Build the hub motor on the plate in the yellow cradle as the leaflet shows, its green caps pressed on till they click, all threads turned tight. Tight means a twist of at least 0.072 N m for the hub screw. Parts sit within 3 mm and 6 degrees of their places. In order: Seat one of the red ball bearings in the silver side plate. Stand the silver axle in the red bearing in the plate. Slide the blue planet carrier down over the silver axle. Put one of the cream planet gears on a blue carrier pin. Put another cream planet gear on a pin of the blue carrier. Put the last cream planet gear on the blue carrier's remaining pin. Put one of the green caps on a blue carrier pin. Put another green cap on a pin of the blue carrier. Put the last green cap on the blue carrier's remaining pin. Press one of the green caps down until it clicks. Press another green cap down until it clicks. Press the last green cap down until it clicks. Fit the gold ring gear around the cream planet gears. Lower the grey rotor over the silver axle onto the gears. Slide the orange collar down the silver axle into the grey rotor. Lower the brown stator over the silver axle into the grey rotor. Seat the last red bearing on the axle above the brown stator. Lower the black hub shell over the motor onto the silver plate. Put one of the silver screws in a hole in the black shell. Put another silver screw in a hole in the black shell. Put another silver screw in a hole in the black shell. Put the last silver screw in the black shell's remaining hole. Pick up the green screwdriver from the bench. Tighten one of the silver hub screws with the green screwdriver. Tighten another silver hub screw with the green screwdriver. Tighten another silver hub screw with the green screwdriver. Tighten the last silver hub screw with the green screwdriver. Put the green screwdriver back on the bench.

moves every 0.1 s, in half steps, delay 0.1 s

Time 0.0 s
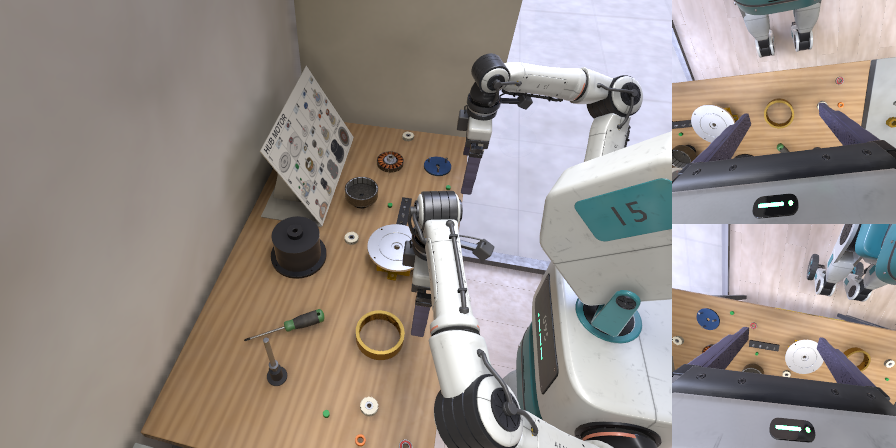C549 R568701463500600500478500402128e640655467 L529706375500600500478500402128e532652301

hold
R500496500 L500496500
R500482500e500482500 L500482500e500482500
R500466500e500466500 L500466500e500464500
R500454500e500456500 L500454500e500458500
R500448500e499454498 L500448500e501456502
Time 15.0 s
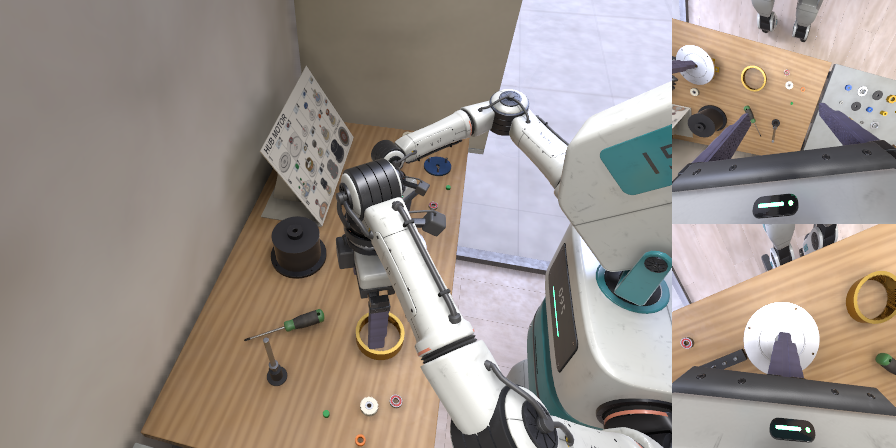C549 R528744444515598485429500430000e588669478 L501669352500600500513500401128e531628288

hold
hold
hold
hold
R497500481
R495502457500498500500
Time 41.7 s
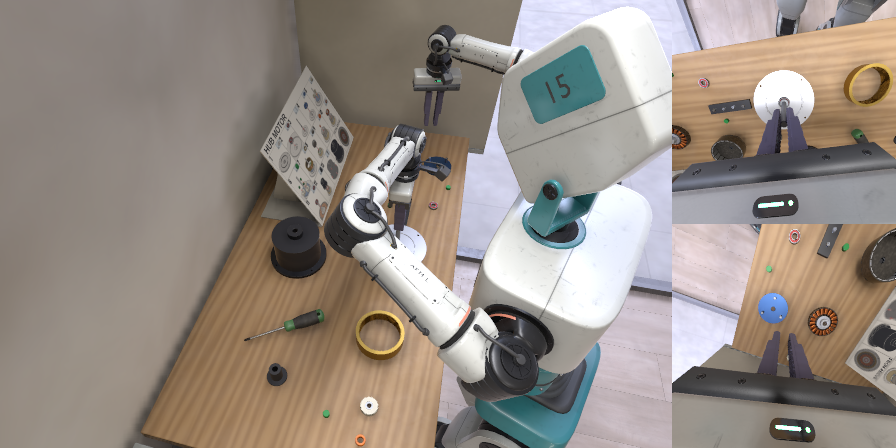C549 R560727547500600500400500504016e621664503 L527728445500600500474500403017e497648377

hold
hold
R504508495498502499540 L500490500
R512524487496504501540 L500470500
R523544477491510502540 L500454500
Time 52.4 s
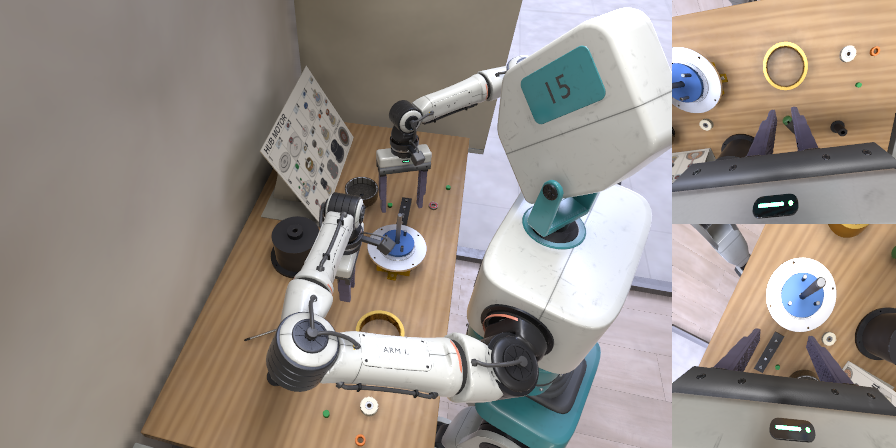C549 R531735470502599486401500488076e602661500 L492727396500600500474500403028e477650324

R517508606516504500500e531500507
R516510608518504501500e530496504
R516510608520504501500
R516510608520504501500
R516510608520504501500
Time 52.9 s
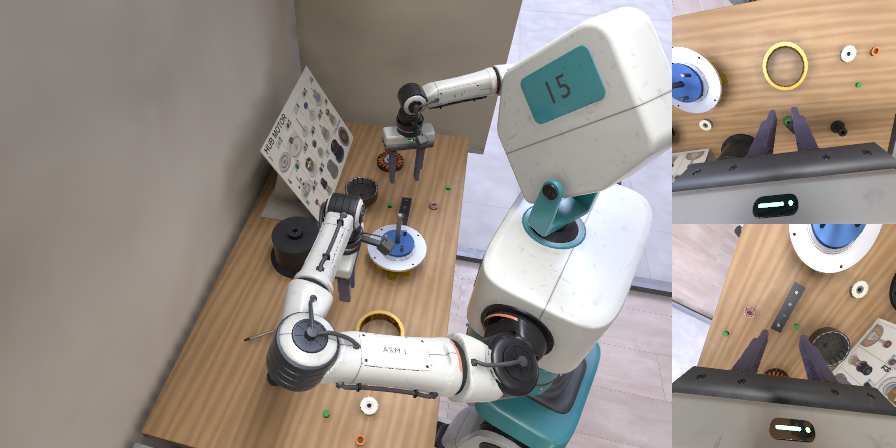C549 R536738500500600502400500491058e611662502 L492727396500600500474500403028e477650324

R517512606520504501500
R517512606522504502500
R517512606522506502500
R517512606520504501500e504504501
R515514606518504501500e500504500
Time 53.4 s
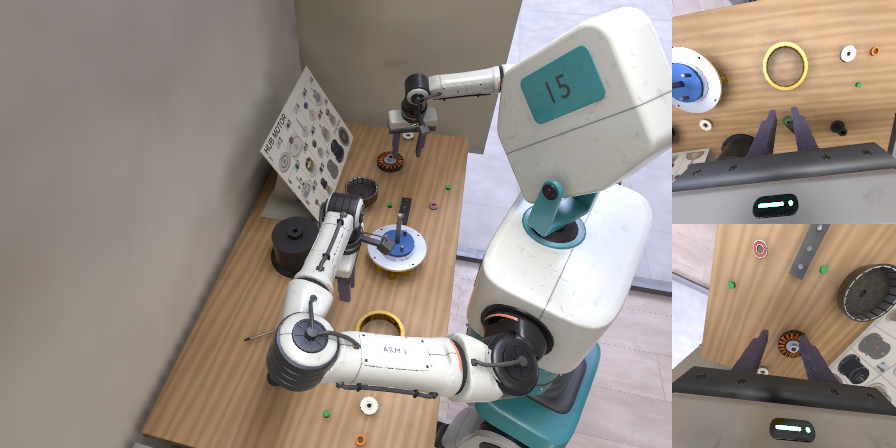C549 R541741530499598521400500495058e615665503 L492727396500600500474500403028e477650324

R515514606516504500500e494510500
R517518604514502502500e491514502
R516520602512502501500
R516524600512502501500
R513526591510502501500
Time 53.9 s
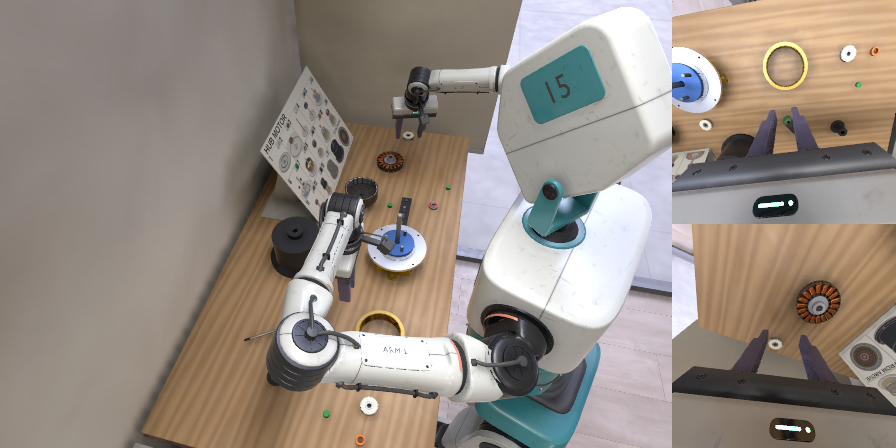C549 R546746559500594534400500498058e612668503 L492727396500600500474500403028e477650324

R510528577508502500500
R505530557
R503530536504500501500
R502522517504500501500
R498510506
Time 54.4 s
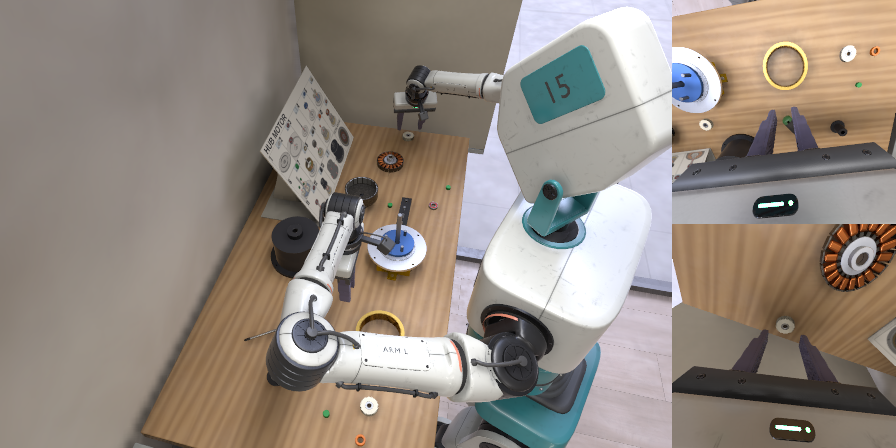C549 R550754578500592539400501500058e604675502 L492727396500600500474500403028e477650324

hold
hold
hold
R500518500
R499536502
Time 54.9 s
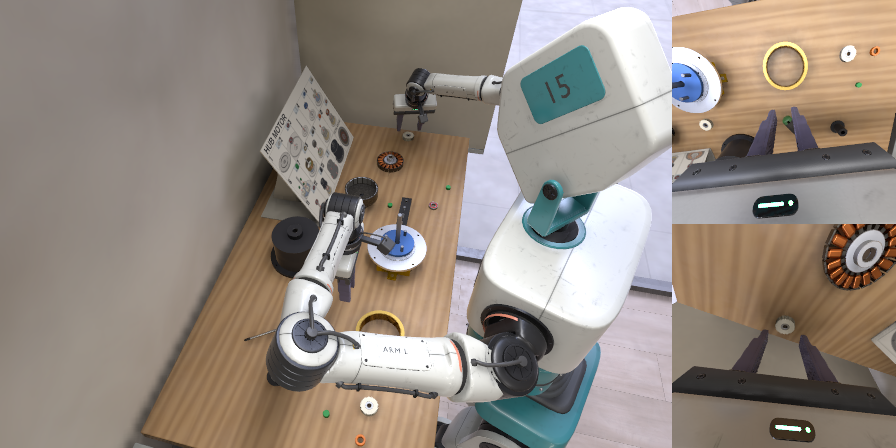C549 R549755579500591540400500500058e604676502 L492727396500600500474500403028e477650324

R499538502
R499528502
R500516500
hold
hold
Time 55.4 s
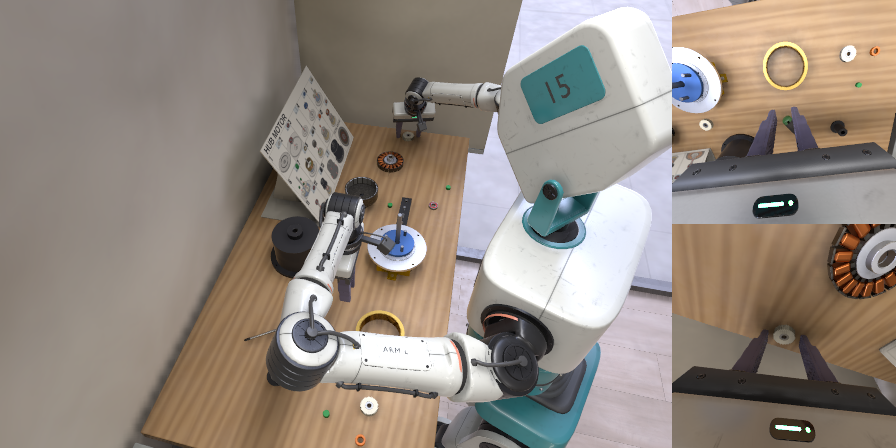C549 R549763579500591540400500500058e601680502 L492727396500600500474500403028e477650324

R500500500500500500460
R500500500500500500460
R500500500500500500460
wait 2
R500500500500500500460
R500500500500500500490
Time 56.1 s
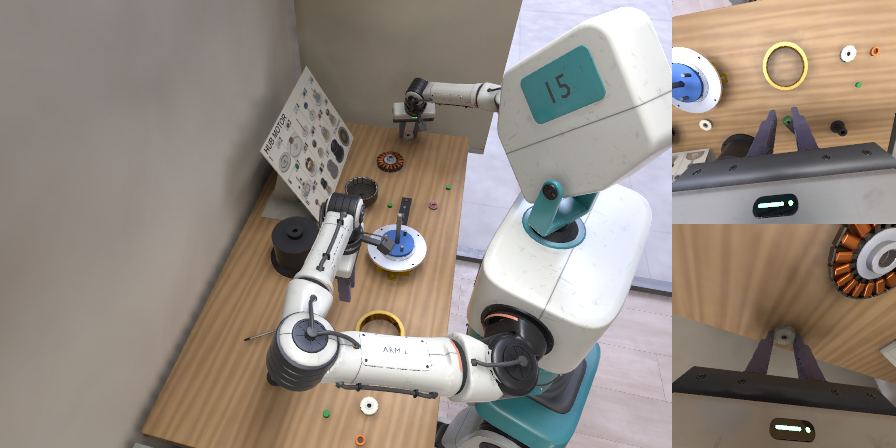C549 R549763579500591540400500500036e601680502 L492727396500600500474500403028e477650324

R500500500500500500490
R501498498500500500490
R501484498
R499466496
R496454478500502500500
R495448457500504500500
R493446436500504500500
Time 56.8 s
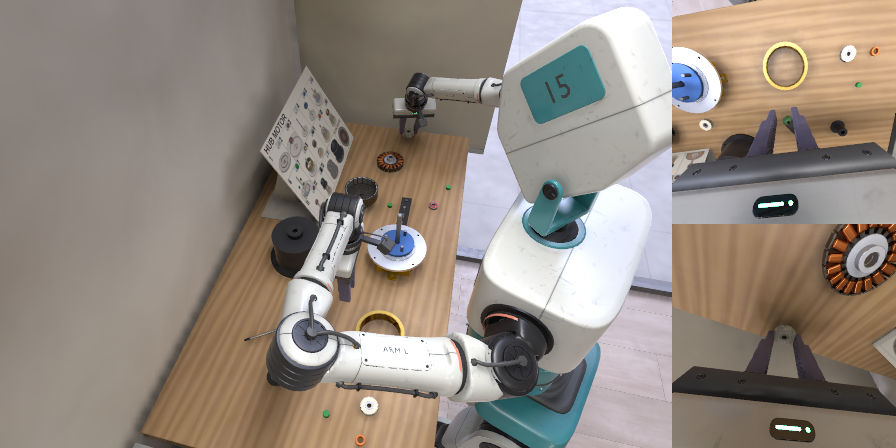C549 R549756577500591541400500500036e605676502 L492727396500600500474500403028e477650324

R491450419498506499500
R490458408498508499500
R490464402498508499500e517466498
R490468400498510499500
R491472398498512499500
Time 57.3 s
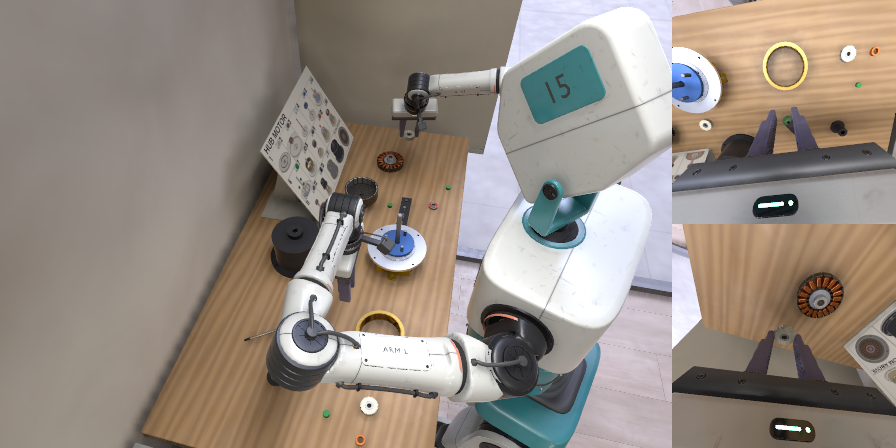C549 R546743554502591541400500506036e614666503 L492727396500600500474500403028e477650324

R489476397498514499500
R487478397498514499500
R487478397498514499500
R487480397498516499500
R487482397498516499500
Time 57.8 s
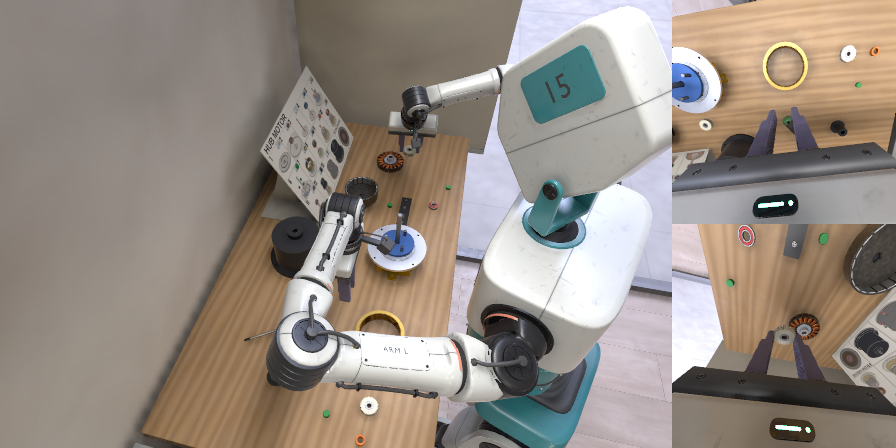C549 R543736526507591541402499518036e612661502 L492727396500600500474500403028e477650324

R489482395499516498500e454474485
R489482395499516498500
R489482395498514499500
R489484397498514499500
R489484397498512499500
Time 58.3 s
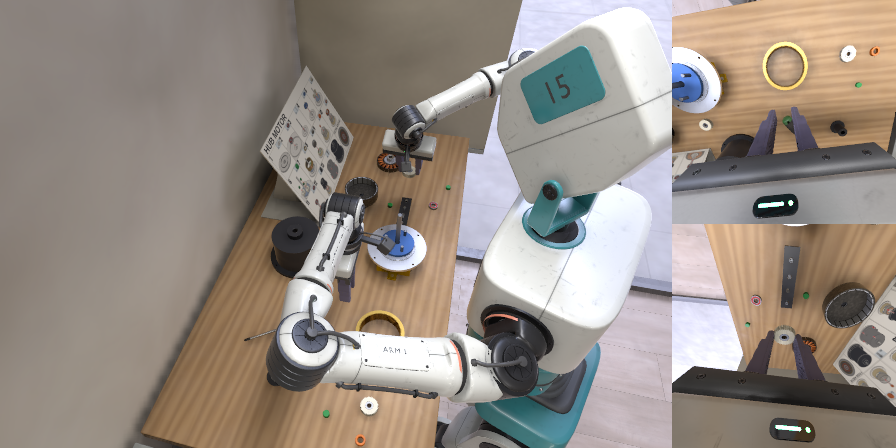C549 R539731497513591539405500532036e599655498 L492727396500600500474500403028e477650324

R487486397498510499500
R487486397500510500500
R488488399500508500500e438480460
R489492406498506499500e443482457
R489496418498506501500
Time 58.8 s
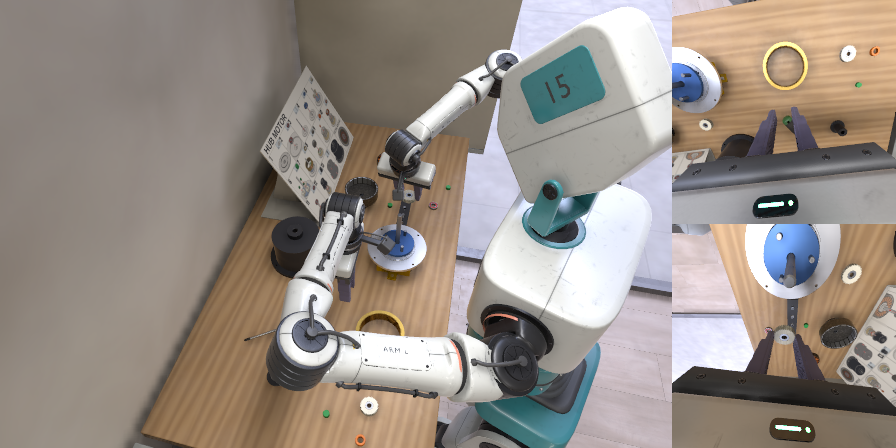C549 R536727472517591538409500541036e582650489 L492727396500600500474500403028e477650324

R493502436
R495516457498502499500
R496530476
R498538491
R500536500
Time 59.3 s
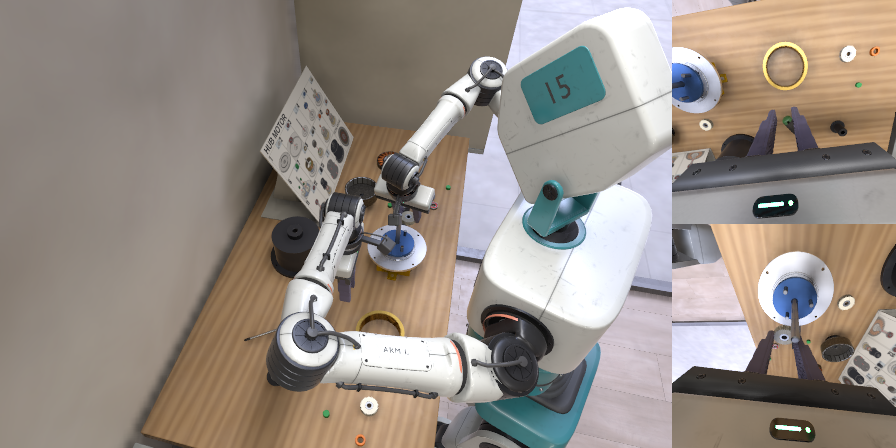C549 R534730453519591536410501545036e572651482 L492727396500600500474500403028e477650324

R500522500
R500506500
hold
hold
R497510497
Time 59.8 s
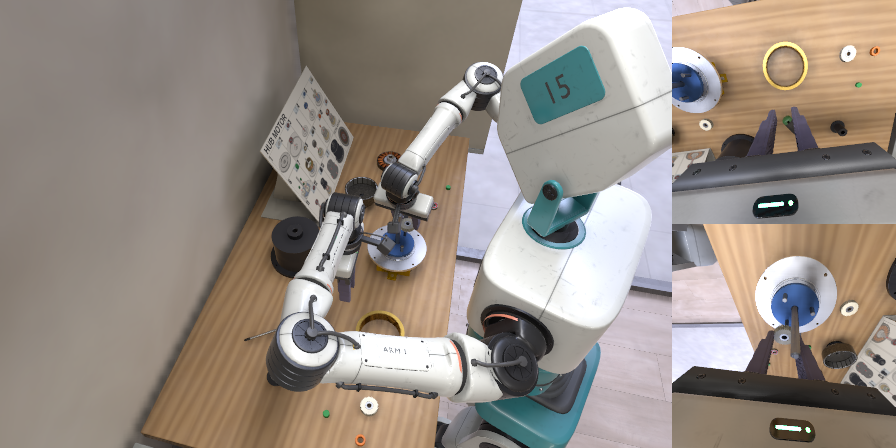C549 R534735453518591536410500545036e571653482 L492727396500600500474500403028e477650324

R493520494
R495522496 L500500500
R499522498
R498526499
R498526499
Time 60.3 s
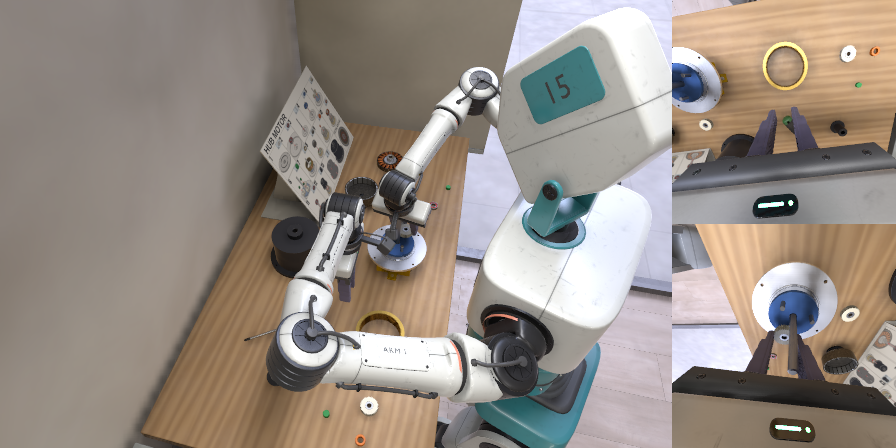C549 R533740452518591536410500544036e569656481 L492727396500600500474500403028e477650324

R501516498
hold
R500502500
R500502500500500500500
hold
hold
R500502500500500500512
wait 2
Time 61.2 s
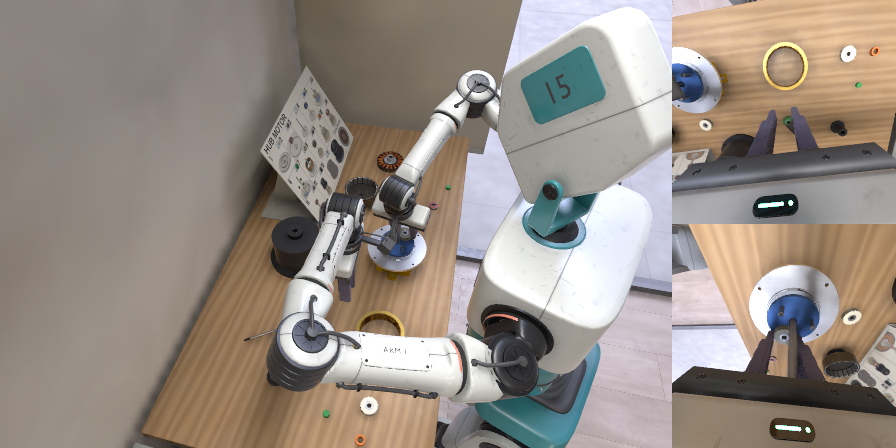C549 R533743452518591536411500545036e568658481 L493727396500600500474500403028e477650324

hold
R500498500 L501500498500500500530
R500480500 L505506483
R500462500 L508512463501502498500
R500448500 L513518444499506496500
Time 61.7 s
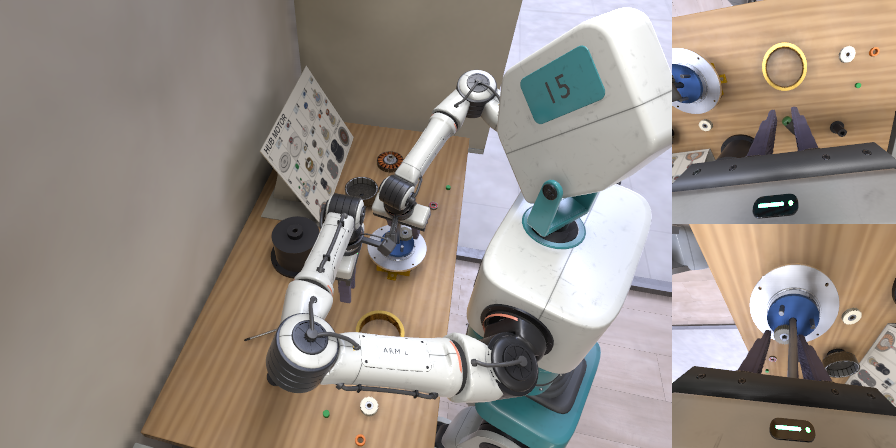C549 R533741452518591536411500545048e568657481 L493728395500600500474500403028e477651322

R499444502 L518524428498510493500e505518435
R499450510498500499500 L521530417496512491500e509526422
R500464523498500501500 L523534407496512491500e516536413
R499476541493500502500 L524540403495514488500e522540413
R496484561490500506500 L524542405493516488500e527540418
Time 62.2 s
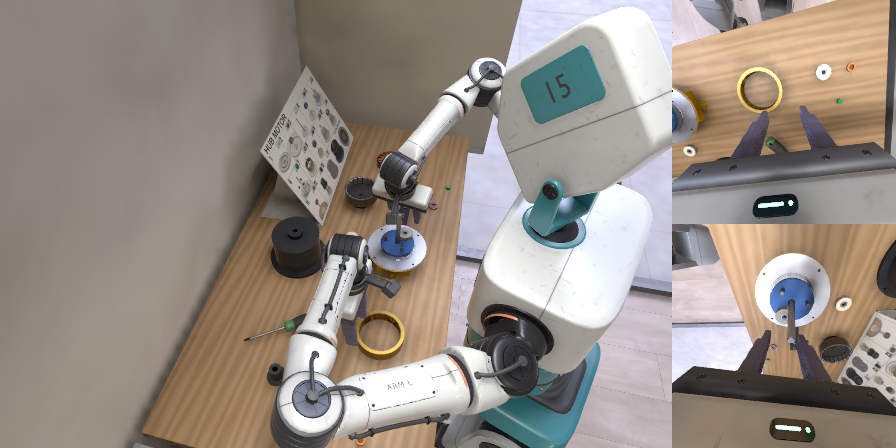C549 R533728455517592535411500545048e573651483 L498735374506600498466500406058e479658302

R495492579485500508500 L523546409493516488500
R494498590481500509500 L522548413494514490500
R493500593478500511500 L518550426494512492500
R495502594478500511500 L513550444495510495500
R493504593478500511500 L508542465497506497500
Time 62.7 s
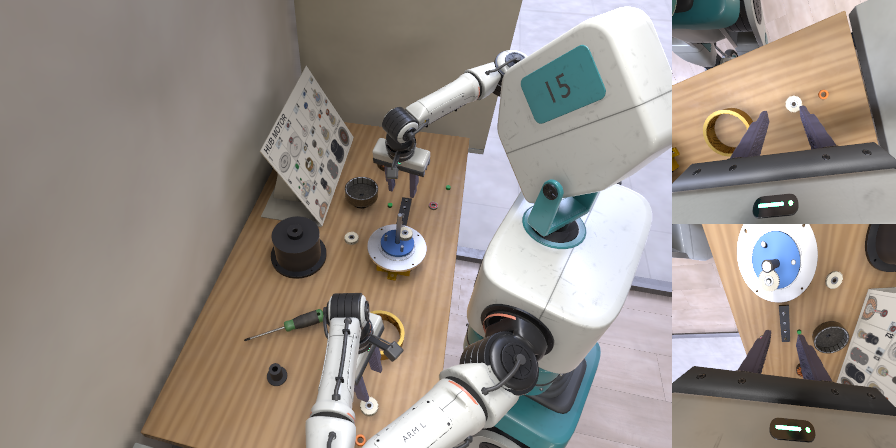C549 R531726476510597520410500545048e592655496 L504748350516598492453501412058e488670281

R494504592481500509500e547520519 L503534482497504497500
R494504581483500508500e534514511 L500520492
R496504569488500507500
R498502553493500504500
R496502536497500503500
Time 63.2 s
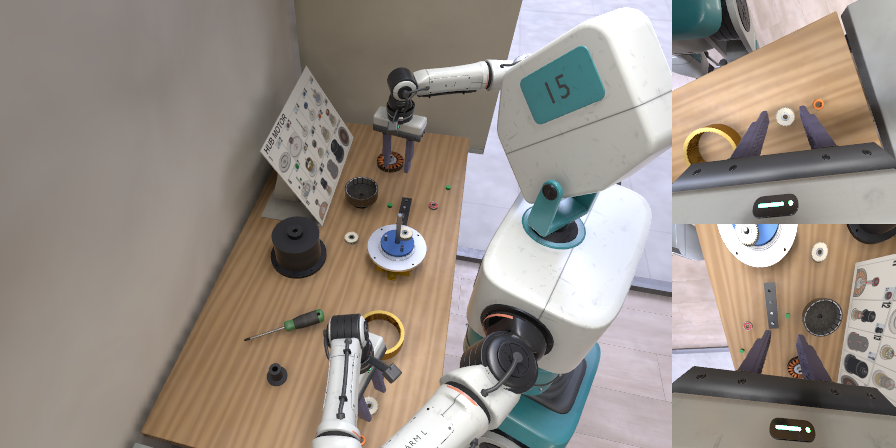C549 R530727500502600502411501545048e604660501 L505756344518598489450500414058e490673278

R497502520499500502500
hold
hold
hold
L498518501
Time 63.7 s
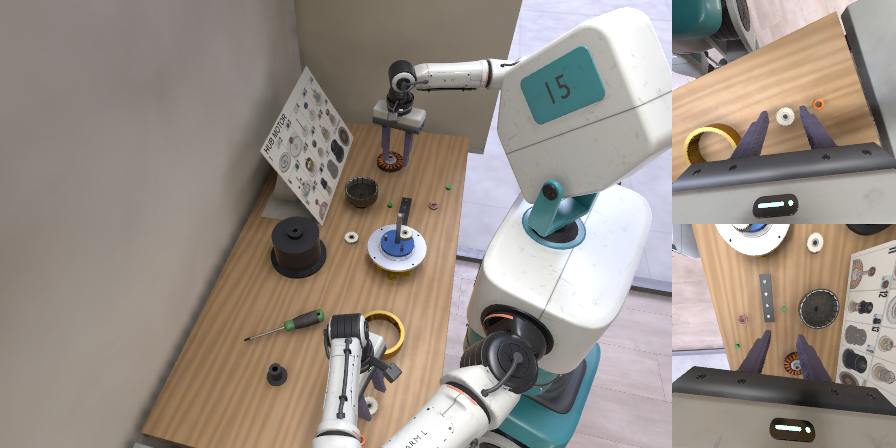C549 R530727505500600500411500545048e605661501 L505755344518598489450500414058e490673278

L496536501
R500500500 L498538501
L500530500
L500516500
hold
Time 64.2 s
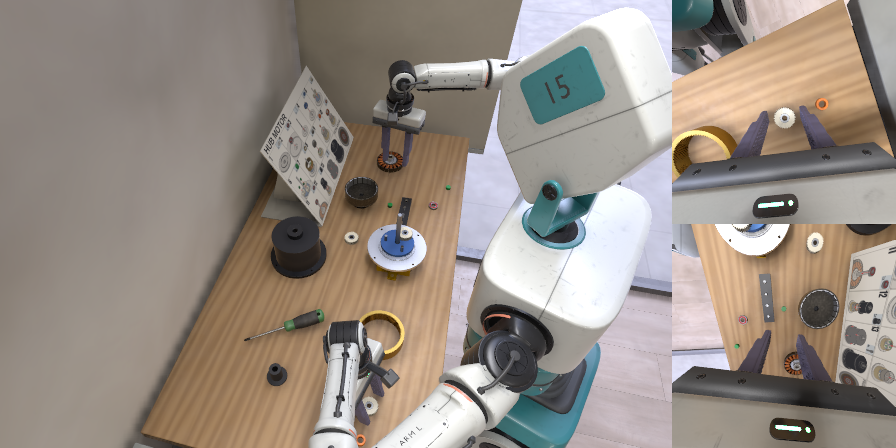C549 R530727505500600500411500545048e605661501 L504763345518598489450500414058e488674280

hold
L500500500500500500460
L500500500500500500460
L500500500500500500460
L500500500500500500460
L500500500500500500490
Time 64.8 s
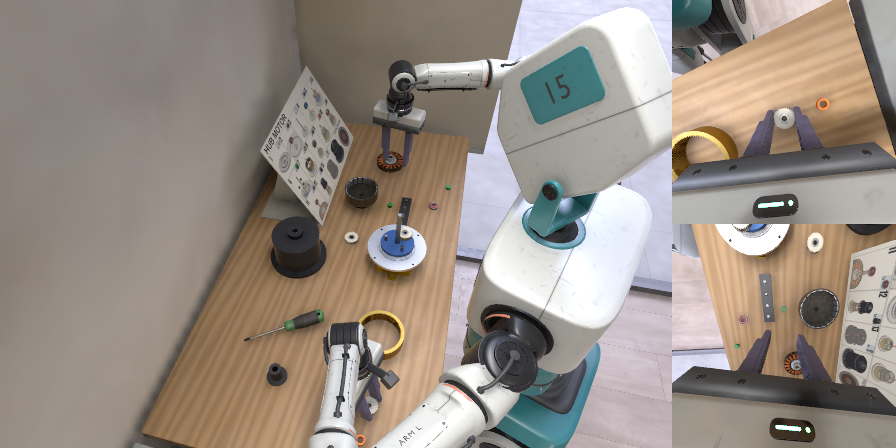C549 R530727505500600500411500545048e605661501 L504763345518598489450500414036e488675280

L500500500500500500490
L500496500500500500490
L500484500
L501468504
L505456518500502500500
L511452536500504500500
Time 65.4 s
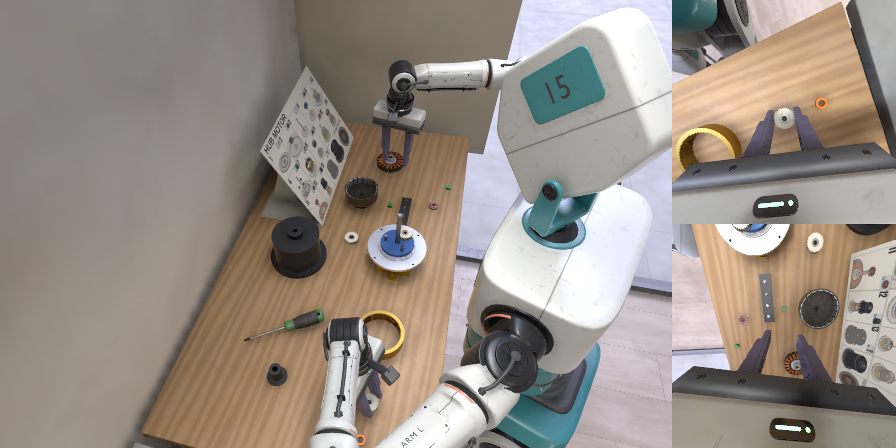C549 R530727505500600500411500545048e605661501 L504758346518598490450500414036e489674280

L515452558500508500500
L521454574500510500500
L524458587501510498500
L526464594501512498500
L527470597501516498500
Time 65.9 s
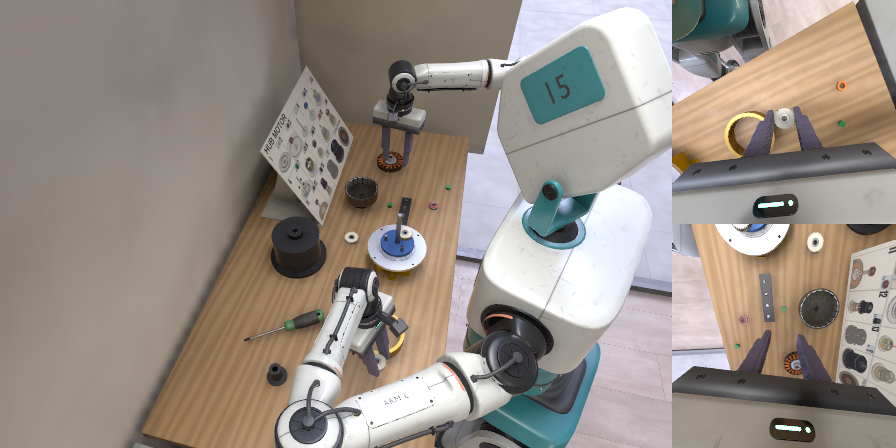C549 R530727505500600500411500545048e605661501 L510746365517598488442499418036e478666299

L527474597502518501500
L527476597502518501500e493474618
L527478599502518499500e502478613
L527480599502518499500e510488608
L527482599502518501500e517490604
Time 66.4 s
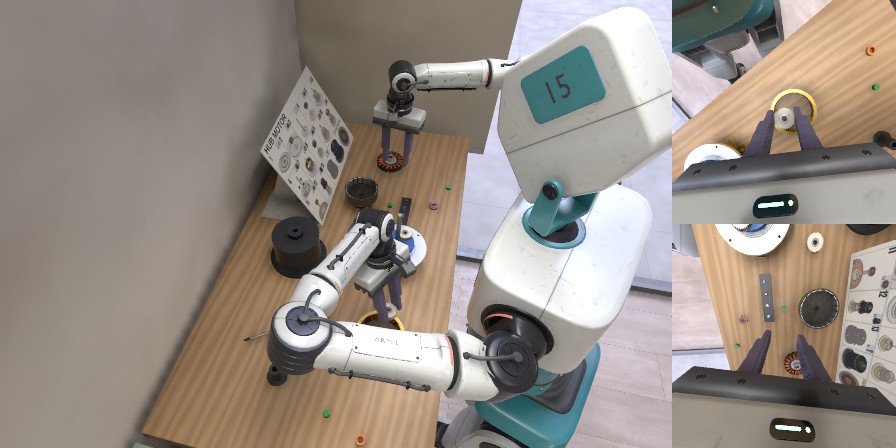C549 R530727505500600500411500545048e605661501 L518739392515598485429500429036e474658333

L527484599502516501500e526492602
L527484599502514501500
L527486599502514501500
L526488596502512501500
L522492585502508501500
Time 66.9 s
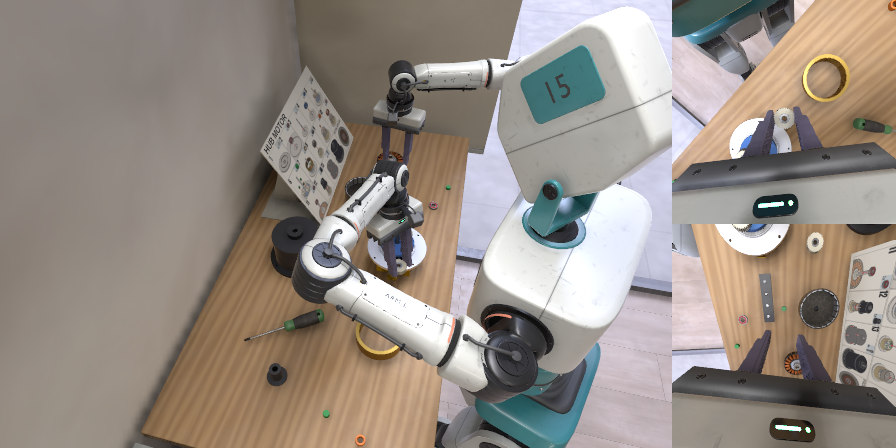C549 R530727505500600500411500545048e605661501 L526734419512598483419500441036e482657362

L519498574502506501500e539504561
L512506553502506501500e532504544
L509512536
L503510518
hold
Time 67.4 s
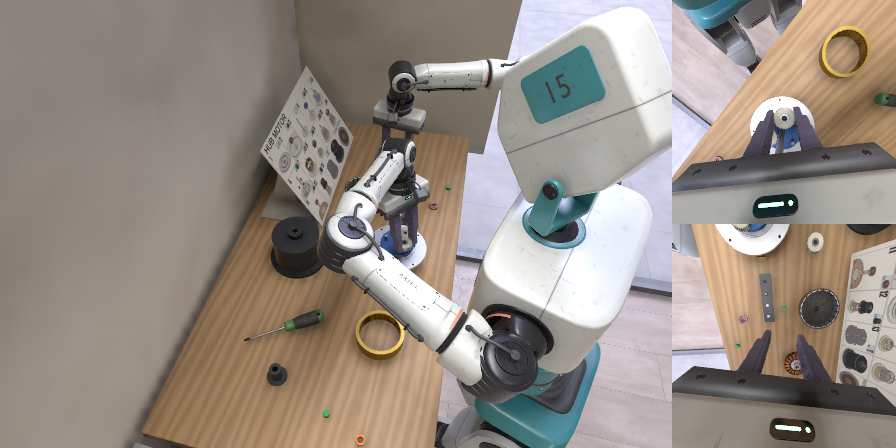C549 R530727505500600500411500545048e605661501 L530735435511598482417500445036e493660378

hold
hold
L496508505
L495518509
L496524505
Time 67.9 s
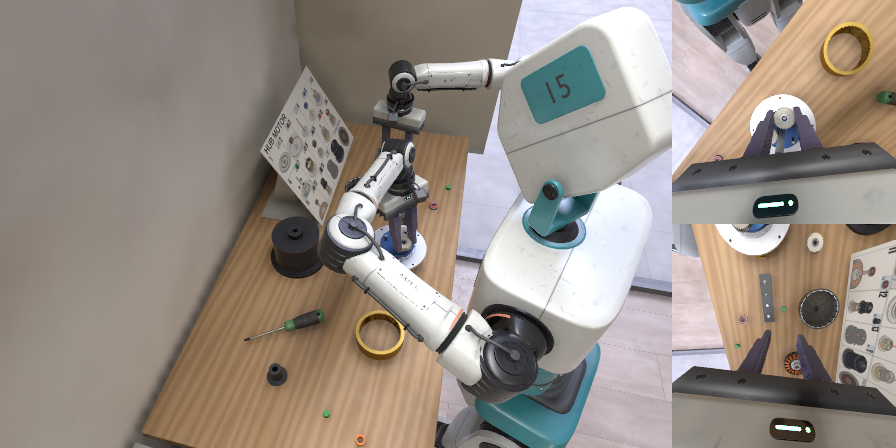C549 R530727505500600500411500545048e605661501 L530737436511598483417500445036e493660378

L498524501
L500524500
L500524500
L500516500
hold
